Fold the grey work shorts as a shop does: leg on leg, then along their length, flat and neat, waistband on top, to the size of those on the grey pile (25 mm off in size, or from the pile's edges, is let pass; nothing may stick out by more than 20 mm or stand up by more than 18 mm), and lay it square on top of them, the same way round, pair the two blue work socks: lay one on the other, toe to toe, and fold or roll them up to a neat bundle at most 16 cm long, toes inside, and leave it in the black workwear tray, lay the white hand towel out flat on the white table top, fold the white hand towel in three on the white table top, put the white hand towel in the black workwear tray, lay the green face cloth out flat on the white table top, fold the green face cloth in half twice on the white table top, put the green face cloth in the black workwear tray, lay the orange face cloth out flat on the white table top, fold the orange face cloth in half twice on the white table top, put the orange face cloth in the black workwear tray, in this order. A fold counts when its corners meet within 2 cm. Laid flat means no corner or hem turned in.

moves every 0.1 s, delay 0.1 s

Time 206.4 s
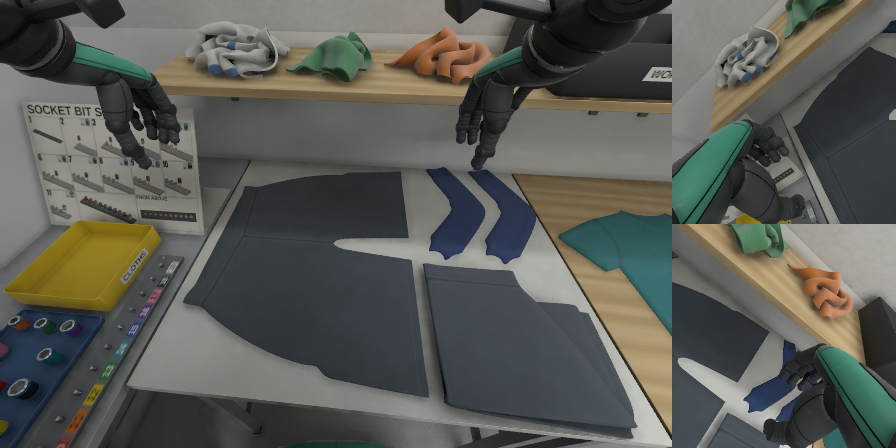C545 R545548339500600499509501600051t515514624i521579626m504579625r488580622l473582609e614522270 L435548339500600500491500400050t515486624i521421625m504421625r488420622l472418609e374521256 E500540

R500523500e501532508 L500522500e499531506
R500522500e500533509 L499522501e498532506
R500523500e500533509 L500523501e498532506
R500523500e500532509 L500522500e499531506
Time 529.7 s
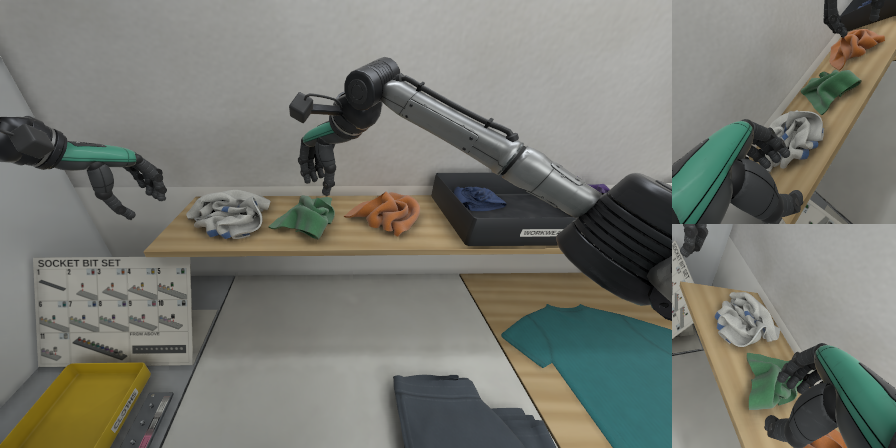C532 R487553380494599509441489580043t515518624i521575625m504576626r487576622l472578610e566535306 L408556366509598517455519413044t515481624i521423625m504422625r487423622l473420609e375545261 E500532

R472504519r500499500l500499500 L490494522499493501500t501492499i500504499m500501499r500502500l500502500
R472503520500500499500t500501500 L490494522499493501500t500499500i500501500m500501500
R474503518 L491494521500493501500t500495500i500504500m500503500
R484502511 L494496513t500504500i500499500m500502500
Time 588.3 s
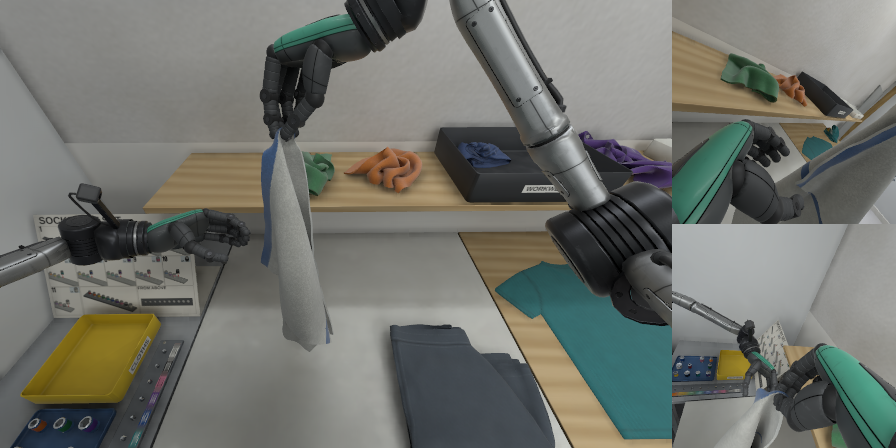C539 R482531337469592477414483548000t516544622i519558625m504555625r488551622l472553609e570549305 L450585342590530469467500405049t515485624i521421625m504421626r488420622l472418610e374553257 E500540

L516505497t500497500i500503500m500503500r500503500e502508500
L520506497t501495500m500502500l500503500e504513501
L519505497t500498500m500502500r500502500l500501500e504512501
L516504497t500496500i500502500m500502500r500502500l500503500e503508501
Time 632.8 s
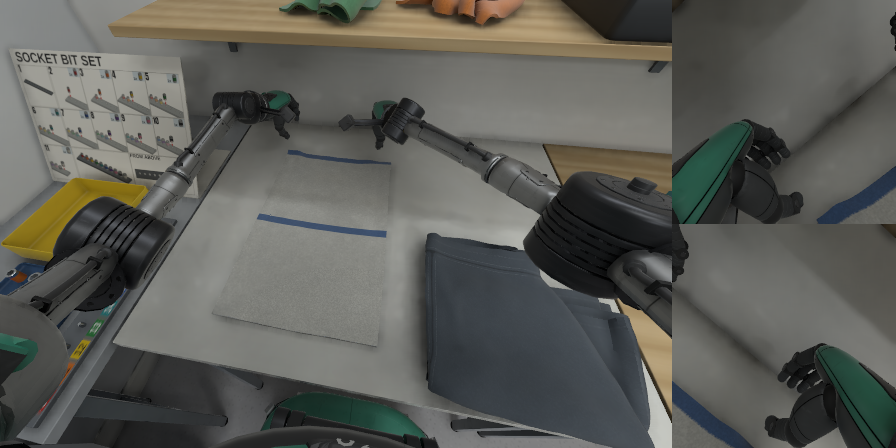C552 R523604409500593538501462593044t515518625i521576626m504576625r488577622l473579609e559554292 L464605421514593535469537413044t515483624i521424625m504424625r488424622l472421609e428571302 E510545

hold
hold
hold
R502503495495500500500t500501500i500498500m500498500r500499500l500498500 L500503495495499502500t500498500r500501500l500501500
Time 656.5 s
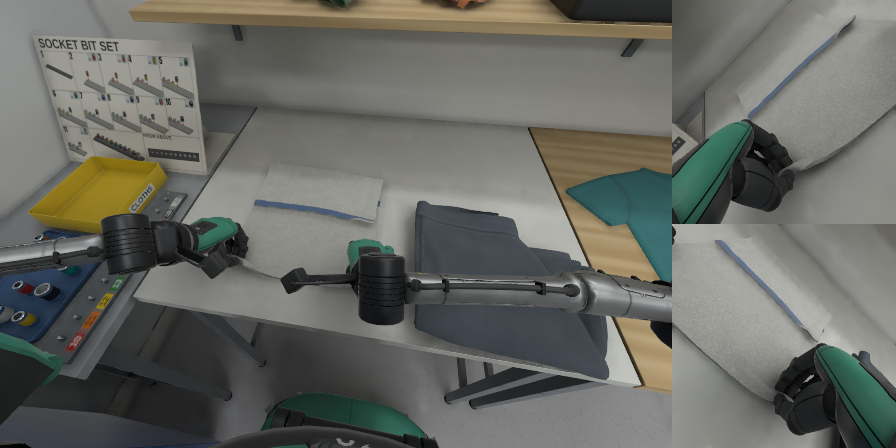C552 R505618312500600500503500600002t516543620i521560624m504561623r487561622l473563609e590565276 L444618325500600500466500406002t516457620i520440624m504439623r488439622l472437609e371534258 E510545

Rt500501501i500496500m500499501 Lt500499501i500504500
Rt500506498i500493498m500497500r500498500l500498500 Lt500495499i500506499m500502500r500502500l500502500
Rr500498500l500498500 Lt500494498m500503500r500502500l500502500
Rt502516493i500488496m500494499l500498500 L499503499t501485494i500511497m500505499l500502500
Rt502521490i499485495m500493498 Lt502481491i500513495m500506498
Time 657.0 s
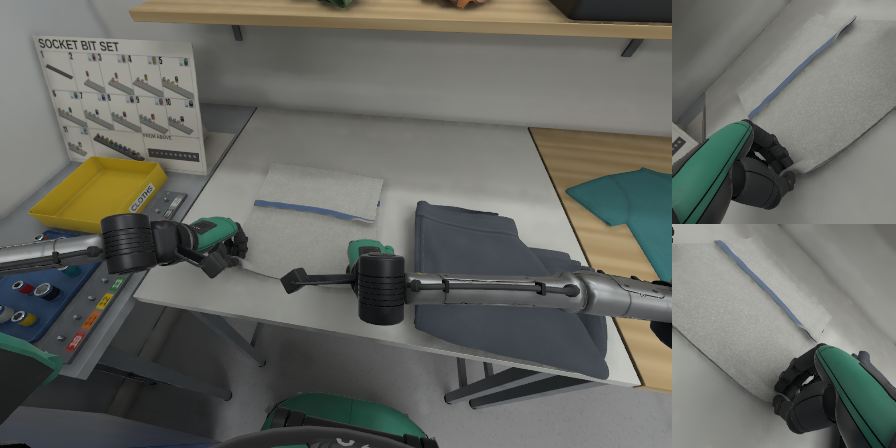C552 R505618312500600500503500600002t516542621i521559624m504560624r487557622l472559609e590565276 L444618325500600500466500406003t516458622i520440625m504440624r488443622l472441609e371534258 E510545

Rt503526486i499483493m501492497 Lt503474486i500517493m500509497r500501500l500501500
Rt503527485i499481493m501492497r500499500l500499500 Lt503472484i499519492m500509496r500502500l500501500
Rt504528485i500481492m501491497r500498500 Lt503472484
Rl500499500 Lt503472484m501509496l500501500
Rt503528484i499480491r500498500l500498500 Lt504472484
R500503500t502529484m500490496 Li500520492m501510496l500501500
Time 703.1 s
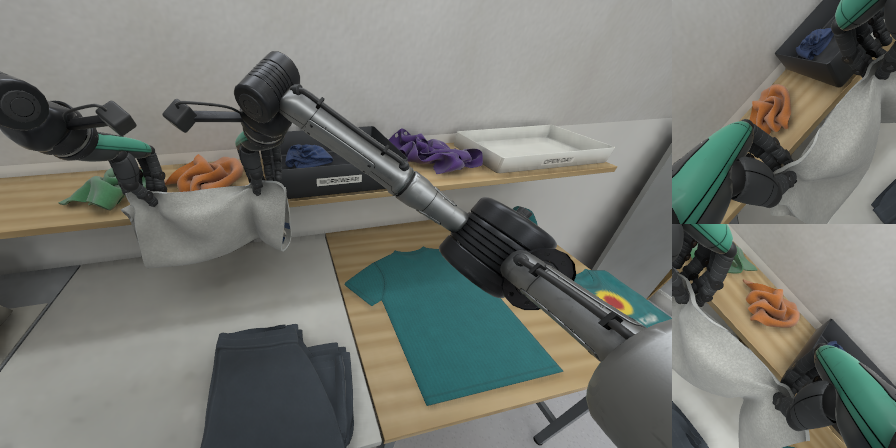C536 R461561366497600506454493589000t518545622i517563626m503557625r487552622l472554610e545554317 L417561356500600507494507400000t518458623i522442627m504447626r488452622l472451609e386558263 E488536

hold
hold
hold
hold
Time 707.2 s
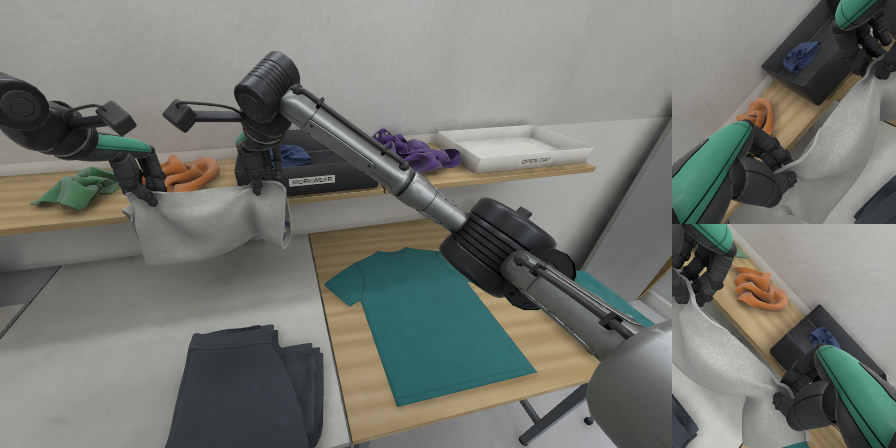C536 R461561366497600506454493589000t518545622i517563626m503557625r487552622l472554610e545554317 L417561356500600506494506400000t518458623i522442627m504447626r488452622l472451609e385558263 E488536

hold
hold
hold
hold
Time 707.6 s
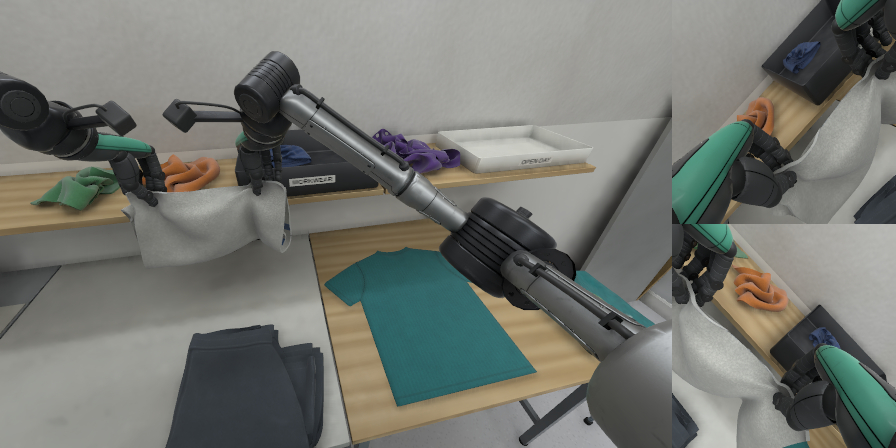C536 R461561366497600506454493589000t518545622i517563626m503557625r487552622l472554610e546554317 L417561356500600507494507400000t518458623i522442627m504447626r488452622l472451609e386558263 E488536

hold
hold
hold
hold
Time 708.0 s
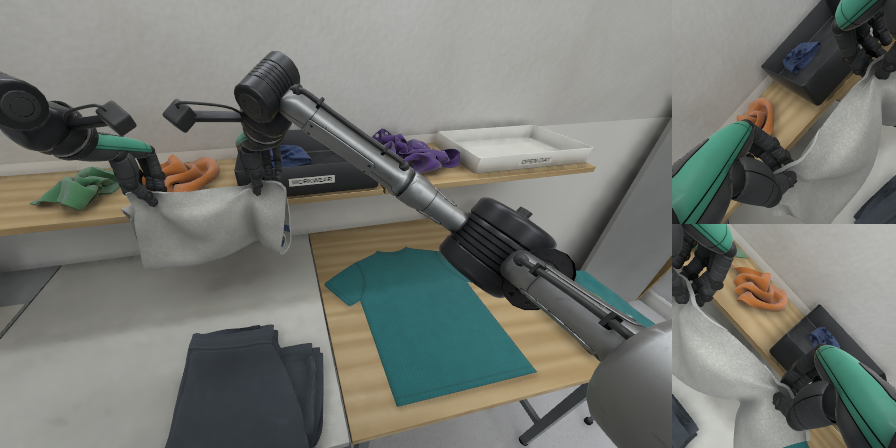C536 R461561366497600506454493589000t518545622i517563626m503557625r487552622l472554610e545554317 L417560356500600507494507400000t518458623i522442627m504447626r488452622l472451609e386558263 E488536

hold
hold
hold
hold
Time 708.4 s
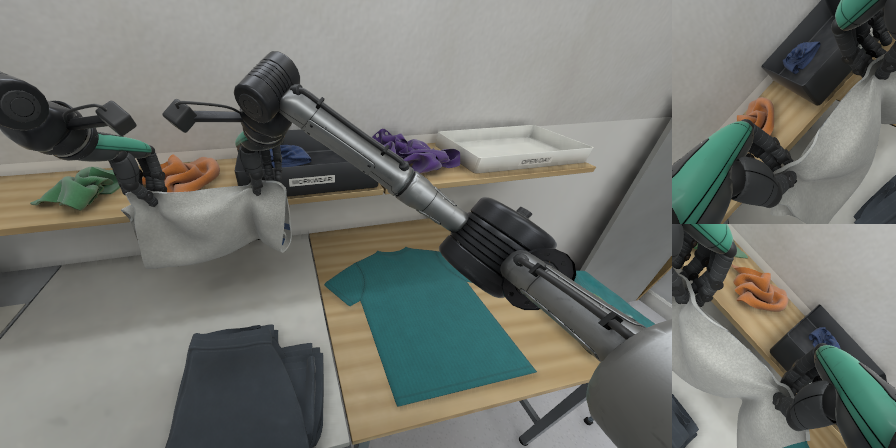C536 R461561366497600506454493589000t518545622i517563626m503557625r487552622l472554610e545554317 L417561356500600507494507400000t518458623i522442627m504447626r488452622l472451609e386558263 E488536

hold
hold
hold
hold
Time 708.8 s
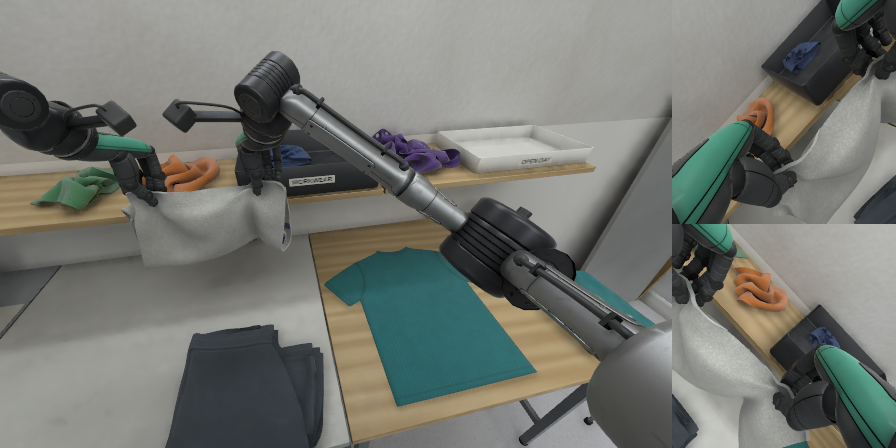C536 R461561366497600506454493589000t518545622i517563626m503557625r487552622l472554610e545554317 L417561356500600507494507400000t518458623i522442627m504447626r488452622l472451609e386558263 E488536

hold
hold
hold
hold
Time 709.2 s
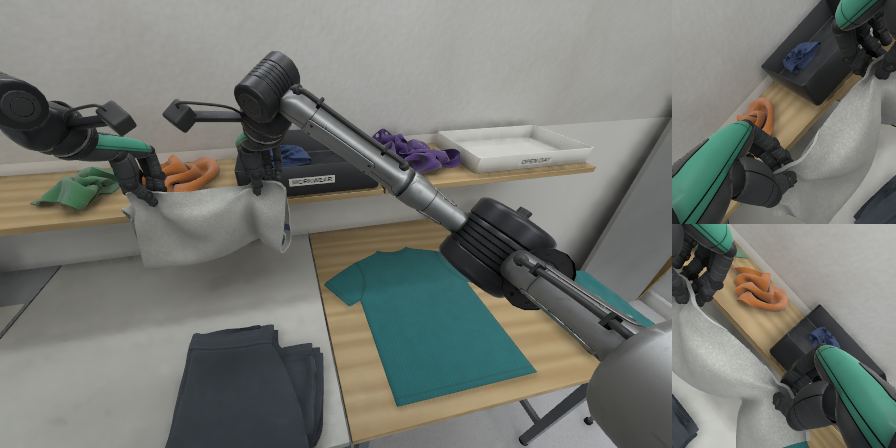C536 R461561366497600506454493589000t518545622i517563626m503557625r487552622l472554610e545554317 L417561356500600507494507400000t518458623i522442627m504447626r488452622l472451609e386558263 E488536

hold
hold
hold
hold
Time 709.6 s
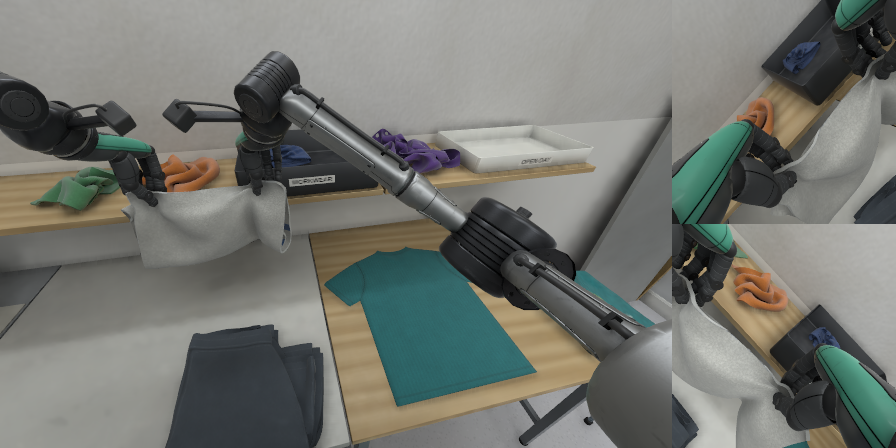C536 R461561366497600506454493589000t518545622i517563626m503557625r487552622l472554610e545554317 L417561356500600507494507400000t518458623i522442627m504447626r488452622l472451609e386558263 E488536

hold
hold
hold
hold
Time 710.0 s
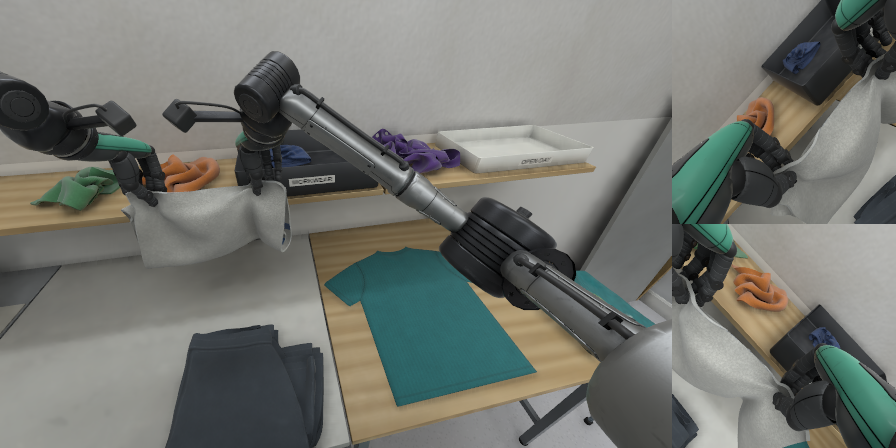C536 R461561366497600506454493589000t518545622i517563626m503557625r487552622l472554610e545554317 L417561356500600507494507400000t518458623i522442627m504447626r488452622l472451609e386558263 E488536

hold
hold
hold
R510491503501500501500 L510491503501500500500
R520483507502500501500 L520483507503500500500
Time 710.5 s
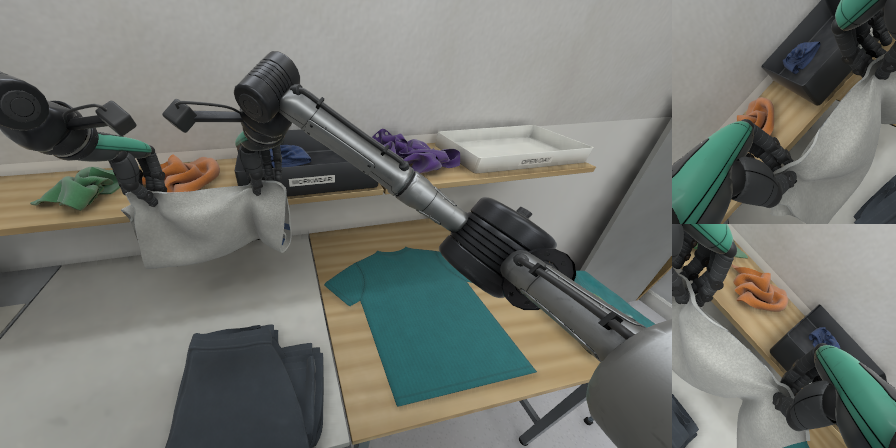C536 R461560366497600506454493589000t518545622i517563626m503557625r487552622l472554610e546554317 L417560357500600507494507400000t518458623i522442627m504447626r488452622l472451609e386558263 E488536

R525480509503500501500 L525480509503500500500
R526481509503500502500 L525481508503500500500
R525481509503500502500 L524481508504500500500
R523481508503500501500i503473489 L523481508504499499500
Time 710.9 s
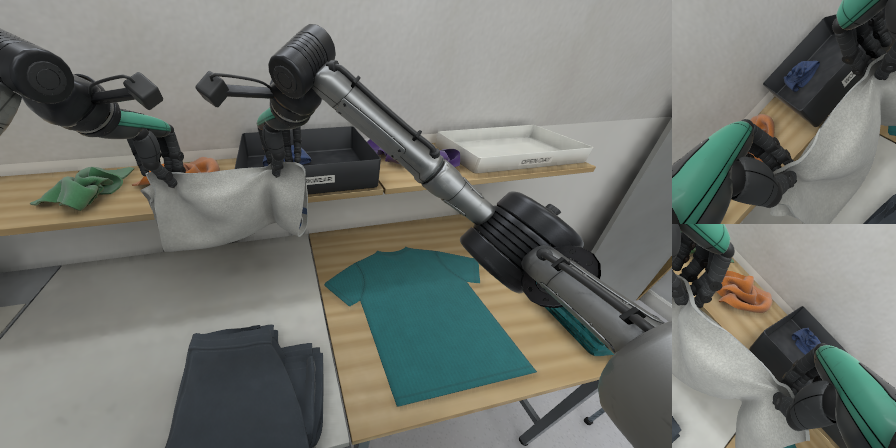C536 R471552370494599511454488588000t518545621i517563626m503557625r487552622l472554610e552553317 L427552360500599511494511401000t518458623i522442627m504447626r488452622l472451609e390556270 E488536

R522480508503501501500 L522481508503499499500
R523481508502501501500 L522480508503500500500
R524481508502500501500t501529484l501499500 L524480508504500500500m501513493
R524481508503500502500r500499500 L524481508504500499500
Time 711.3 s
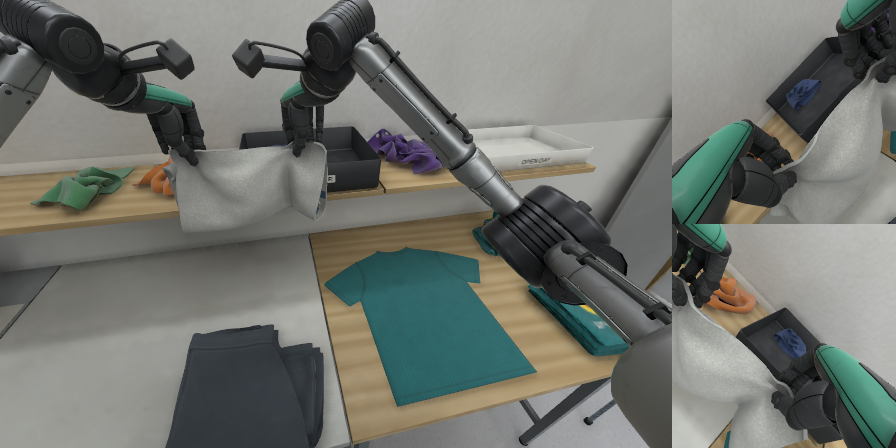C536 R482544374493599514455484588000t520545621i521563627m503557625r487552622l472554610e559551317 L437544364500599516495516401000t518458623i522442627m504447626r488452622l472451609e396552277 E488536

R524480509503500502500i499472489 L524481508503500499500
R523480509503500501500 L523480509504500500500i497527488
R520480512504500502500t501529483m502488494 L519480512505500500500
R517479515505500502500i501471488r500499499l500499500 L515479515505500500500
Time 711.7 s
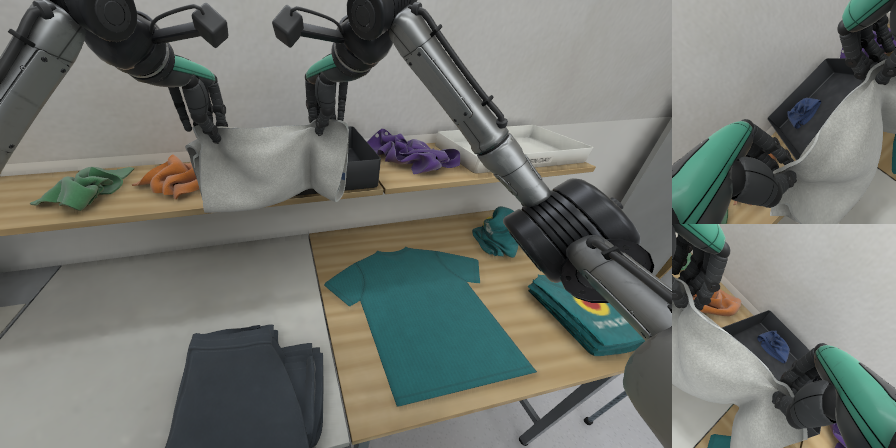C536 R492535378490598519456479587000t518546622i518563627m503557625r487551622l473553610e564548317 L448535369501598521495521402000t518458623i523442627m501448626r488453622l472451609e402548283 E488536

R514479516505500502500i502471488 L514478516506500499500t502467482i496527488
R514478517505500503500 L514478516507500499500
R515479517505500503500 L514479516506500500500
R515479516506500503500 L515479516506500500500t502466481i496528487m504512494
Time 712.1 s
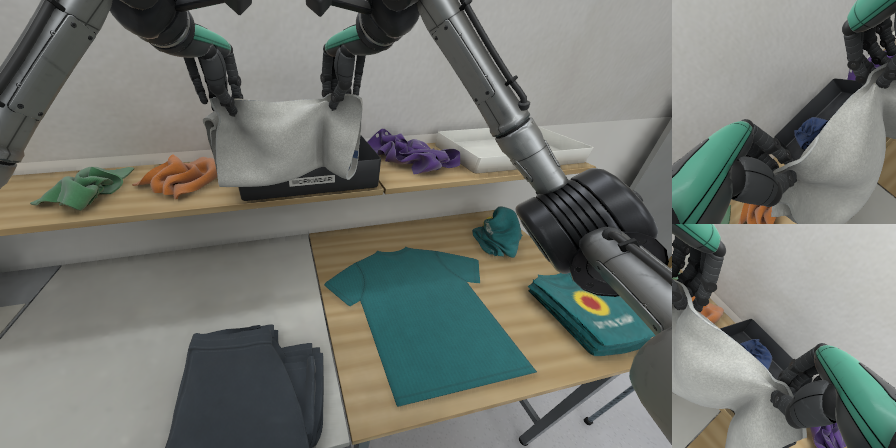C536 R498526386486596526456471585000t521546622i522563627m505557626r487550621l473552610e567545317 L454526376502596529495529405000t518457623i522441627m501449626r488453622l472451609e409542287 E488536

R515478516506500503500 L515478516506499500500
R514480515505500502500 L513480515506499500500
R509487510 L508488509
L502496503502500500500t501467481
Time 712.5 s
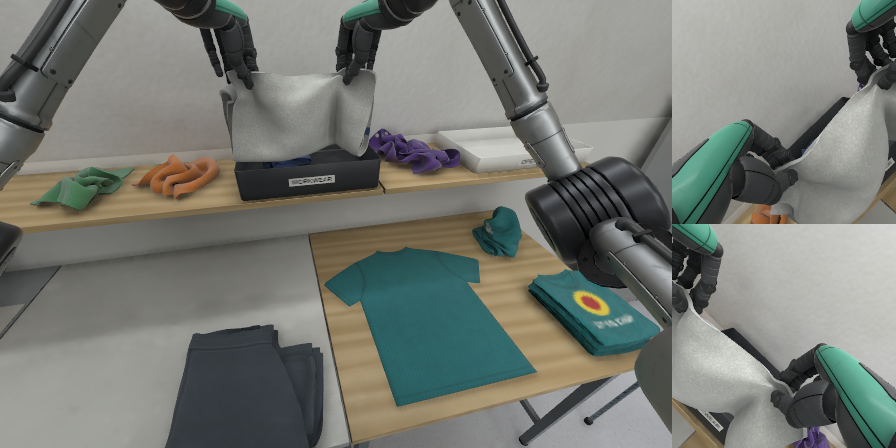C536 R504517393483593533457463583000t521546622i522563627m505557626r487550621l473552610e568542317 L460517383502593536495536407000t520457623i524441627m507448627r488453622l472451609e416536291 E488536

hold
R499500499501500501500
hold
hold
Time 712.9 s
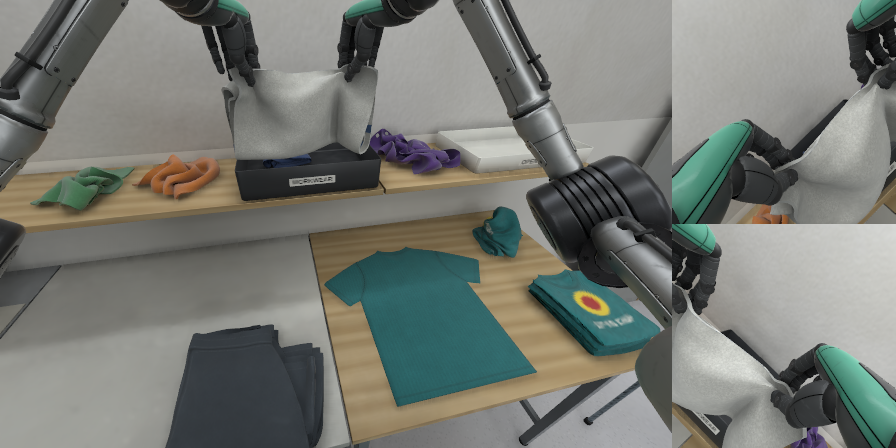C536 R504517393482593533458462582000t521546622i522563627m505557626r487550621l473552610e568541317 L460517384502593537495537407000t520457623i524441627m507448627r488453622l472451609e417536291 E488536

hold
hold
R499499499
hold
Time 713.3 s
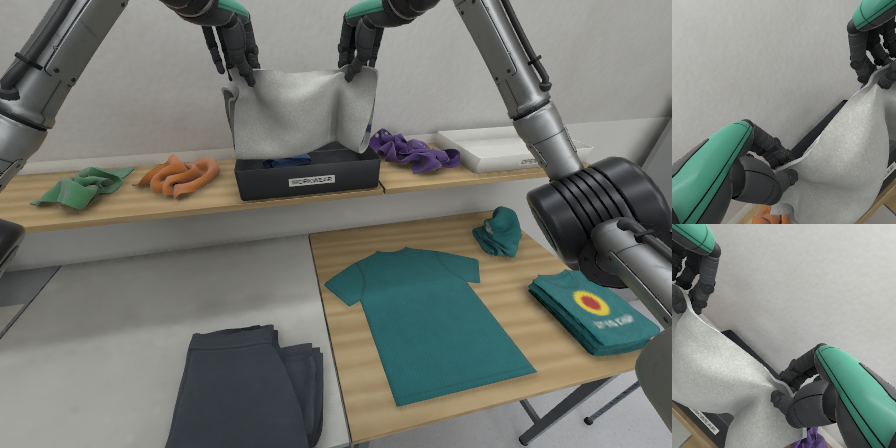C536 R504517393482593533458462582000t521546622i522563627m505557626r487550621l473552610e568542317 L460517383501593537495537407000t520457623i524441627m507448627r488453622l472451609e417536291 E488536

hold
hold
hold
hold
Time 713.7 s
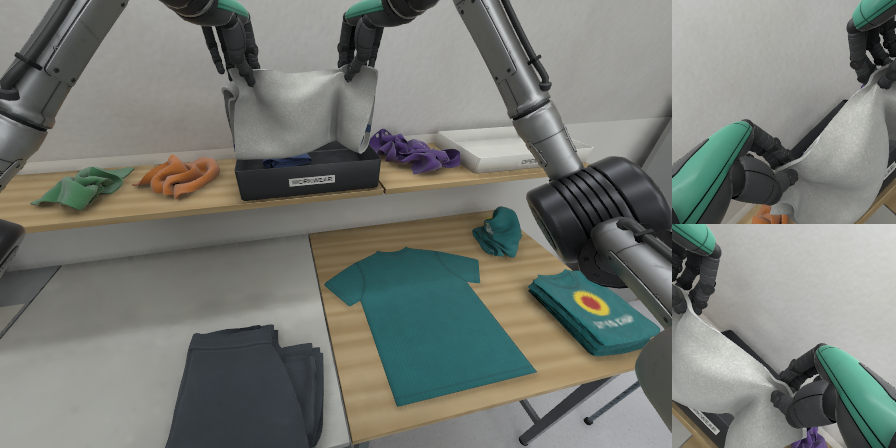C536 R504517393482593533458462582000t521546622i522563627m505557626r487550621l473552610e568542317 L460517383502593537495537407000t520457623i524441627m507448627r488453622l472451609e417536291 E488536

hold
hold
hold
hold
B500500497
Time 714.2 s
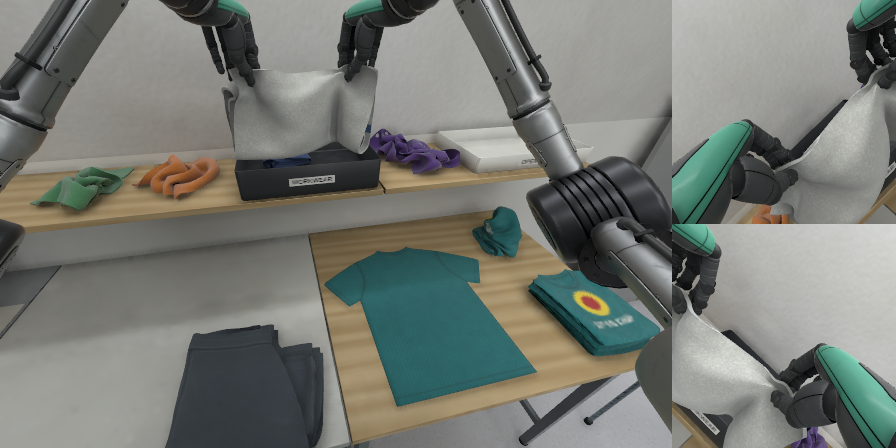C536 R504517393482593533458462582000t521546622i522563627m505557626r487550621l473552610e568542317 L460517383502593537495537407000t520457623i524441627m507448627r488453622l472451609e417536291 E488536

B500500486
B500500476
B500500477
B500500488
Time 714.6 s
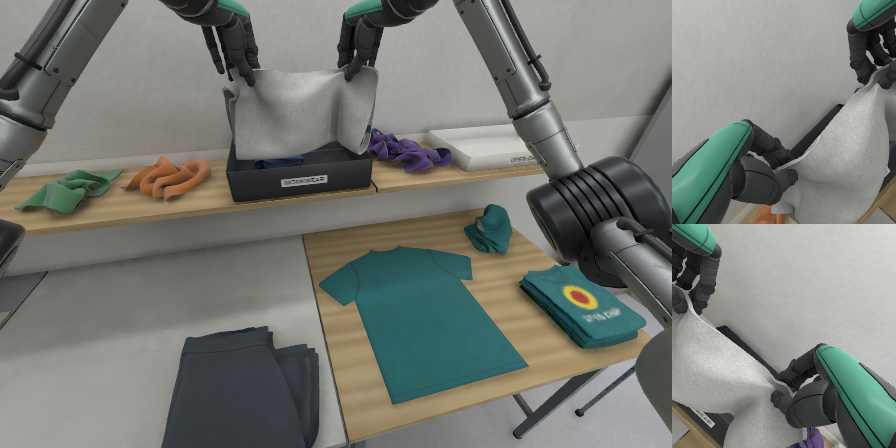C536 R504517393483593533458462582000t521546622i522563627m505557626r487550621l473552610e568542317 L460517383502593537495538407000t520457623i524441627m507448627r488453622l472451609e417536291 E488536

hold
hold
hold
hold
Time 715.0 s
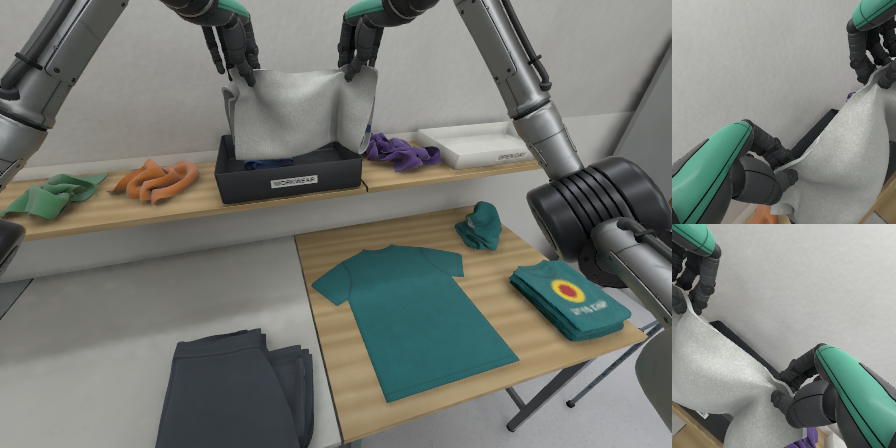C536 R504517393482593533458462582000t521546622i522563627m505557626r487550621l473552610e568542317 L460517383501593537495537407000t520457623i524441627m507448627r488453622l472451609e417536291 E488536

hold
hold
R501500500 L501500500
R500505500e496508501 L500505500e504510502
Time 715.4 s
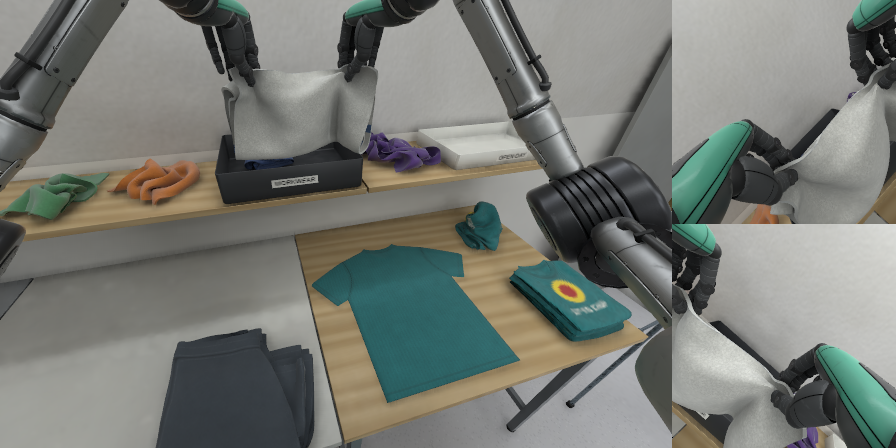C536 R504517393482593533458462582000t521546622i522563627m505557626r487550621l473552610e568542317 L460517383502593537495537407000t520457623i524441627m507448627r488453622l472451609e417536291 E488536

R499513500e493519502 L499513500e508522504
R499522500e493527503 L499522500e508531505
R500526501e494531503 L499527501e507534505
R500524501e494529503 L501524501e507531505
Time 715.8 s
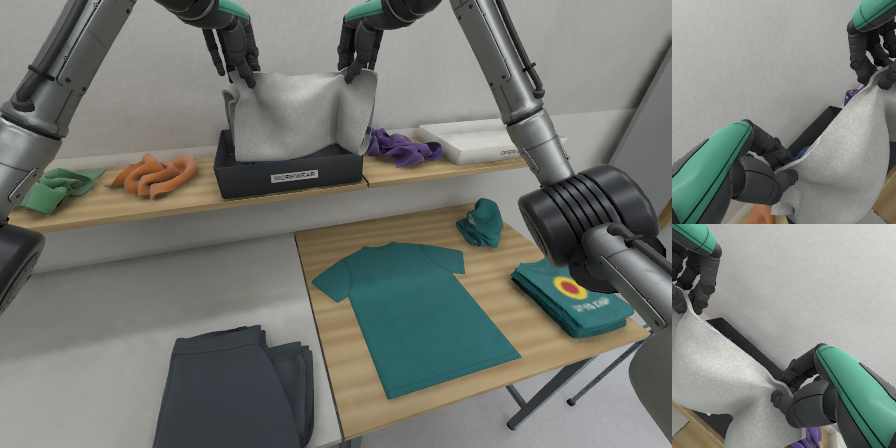C536 R504518393482593533458462582000t521546622i522563627m505557626r487550621l473552610e566544317 L460518383502593537495537407000t520457623i524441627m507448627r488453622l472451609e419540292 E488536

R500520500500500500500e494525503 L501519500e506526504
R500517499e495521503 L500517499e505523504
R500515498e496520503 L500516499e504522504
R500515499e496521504 L500515499e505522505
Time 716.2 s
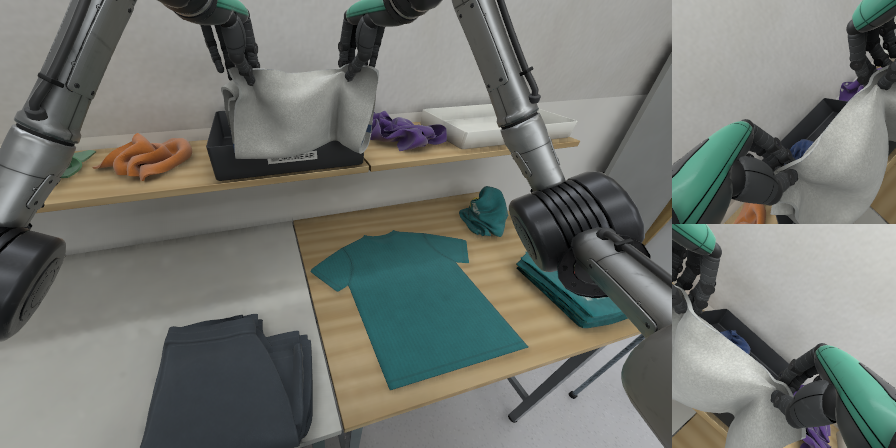C537 R505519391482593533458463582000t521546622i522563627m505557626r487550621l473552610e564547316 L460519382502593537495537407000t520457623i524441627m507448627r488453622l472451609e422543292 E488536

R500513499e494521505 L500513499e507522506
R500507499e493514504 L500507499e508516505
R500500499e495505502 L500499499e505506502
hold
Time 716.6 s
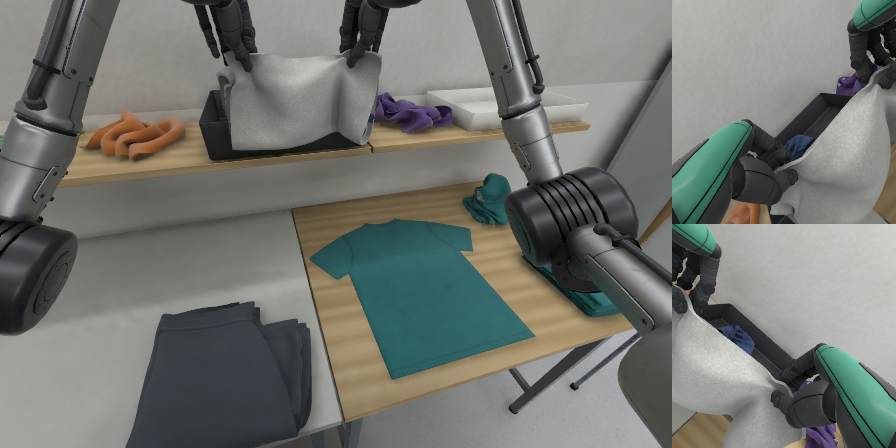C538 R505516388482593533458463583000t521546622i522563627m505557626r487550621l473552610e563546316 L461516379502593537495537407000t520457623i524441627m507448627r488453622l472451609e425543292 E488536

hold
hold
hold
hold
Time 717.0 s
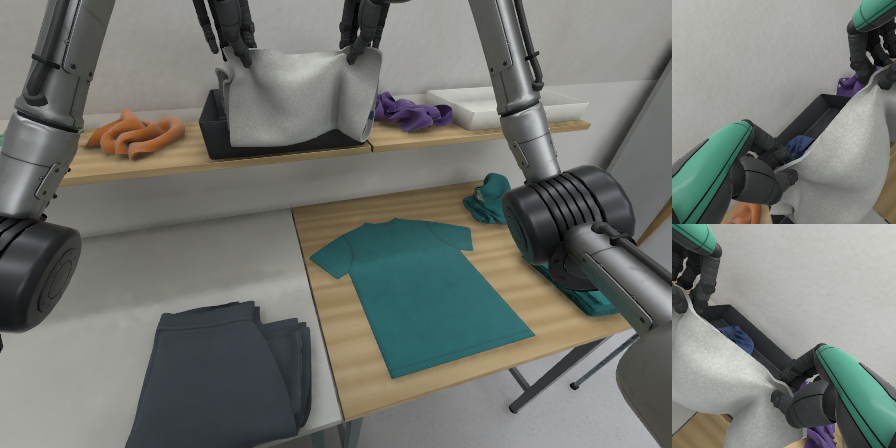C538 R505515388482593533458462582000t521546622i522563627m505557626r487550621l473552610e562546316 L461515379502593538495538407000t520457623i524441627m507448627r488453622l472451609e426543292 E488536

R496501508501499500500 L496502507501499500500e495497499
R492501515502499501500 L492502513e491493498
R490501518502499501500 L490502515502499500500e489490498
R490502519502499501500 L490502516502498500500e491490498
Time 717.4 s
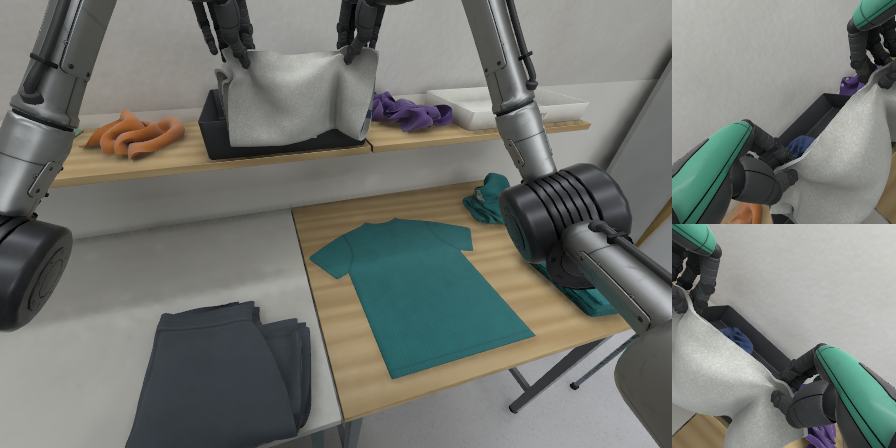C538 R504516392482592534457461582000t521546622i522563627m505557626r487550621l473552610e560546316 L459516382501592538496538408000t520457623i524441627m507448627r488453622l472451609e424541292 E488536

R490501519502499501500 L490501516502498499500
R491501518502498501500 L491501516502498499500
R491501518502498501500 L492501515502499500500
R491501518503499501500 L491501515502499500500
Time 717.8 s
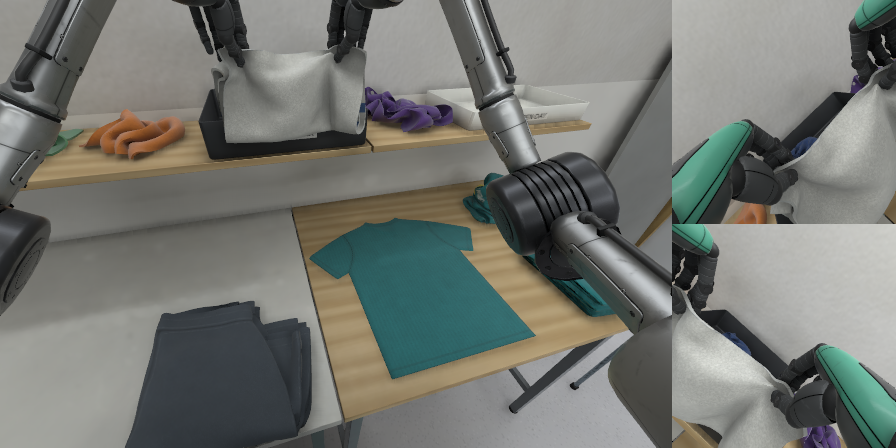C538 R499516400480591535456459580000t521546622i522563627m505557626r487550621l473552610e556543317 L455517389501591541499541409000t520457623i524441627m507448627r488453622l472451609e422538291 E488536

R490502518503499501500 L490501516503498500500
R491502518502499501500 L490502516503498500500
R492503518503499502500 L493503516503499500500
R494505518503500502500 L495505517503500500500
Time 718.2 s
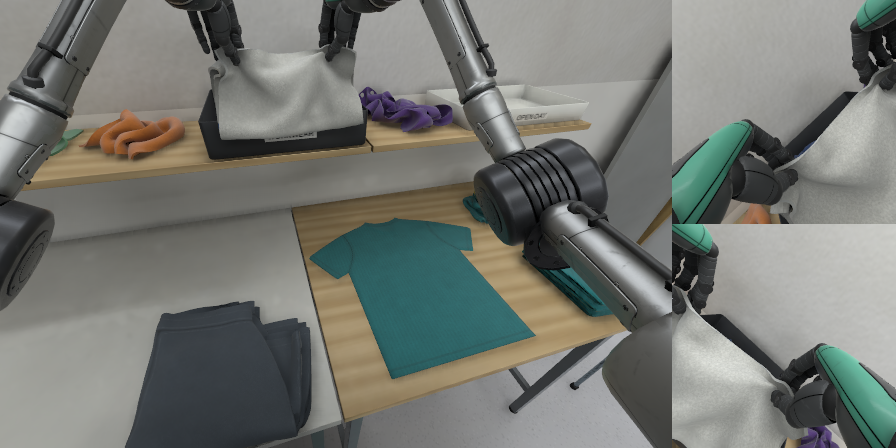C538 R495517408478590537454457578000t521546622i522563627m505557626r487550621l473552610e551539317 L451517396499590543500543410000t520457623i524441627m507447627r488453622l472451609e424536292 E488536

R496505518503501502500 L495506518504500500500
R496505518504500502500 L495506518504499500500
R495506518504500502500 L495506518504499500500
R495505518503500502500 L495505518504500500500
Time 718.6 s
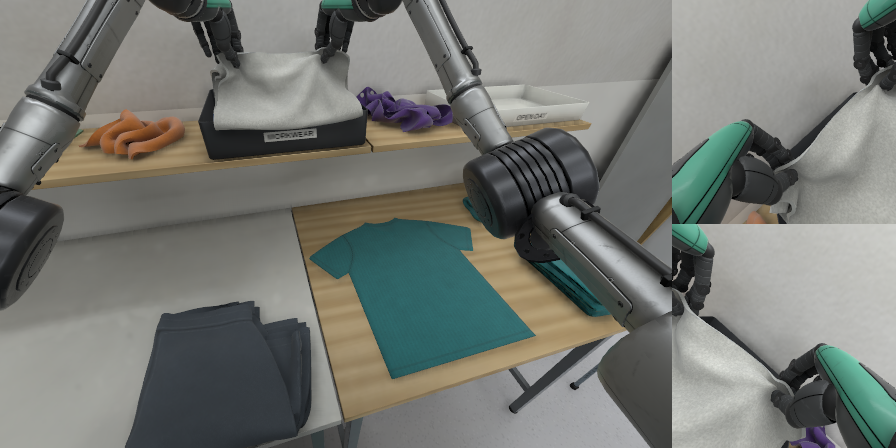C538 R493519417476588541455452576000t521546622i522563627m505557626r487550621l473552610e547537317 L448520404499588547501547412000t520457623i524441627m507447627r488453622l472451609e426535293 E488536

R495505518503500502500 L494505518504500500500
R495505518504501502500 L495505517504500500500
R495505518504501502500 L495506517504500500500
R496505517503500501500 L496505517503500500500
